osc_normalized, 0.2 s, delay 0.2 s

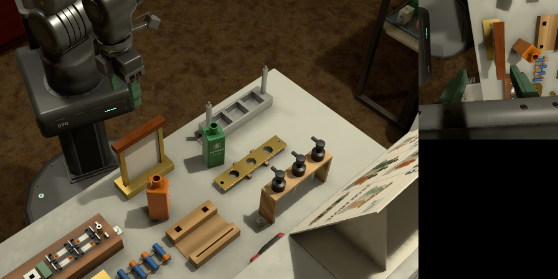R 356 62 270, 7 2 -100, 96 28 7, 65. Camera 1202 -127 1128, -58 27 -77, 41 91 0

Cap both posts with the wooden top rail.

[0.000, 0.000, 0.000, 0.000, 0.000, 0.000, -0.19]
